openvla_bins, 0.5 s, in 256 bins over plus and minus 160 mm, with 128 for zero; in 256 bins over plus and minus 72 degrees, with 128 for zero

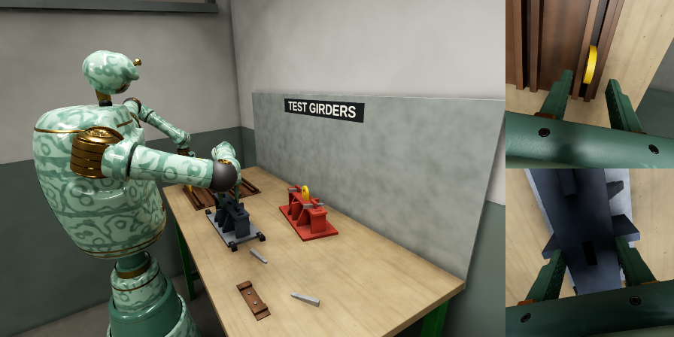R -96 138 1091, 8 94 33, -89 21 -39, 58. L -359 36 1457, 8 94 32, -90 21 -39, 40. Base. Camera 1440, -8 -94 -32

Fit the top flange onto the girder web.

128 134 130 128 128 128 110 128 128 128 128 128 128 92 128 128 128
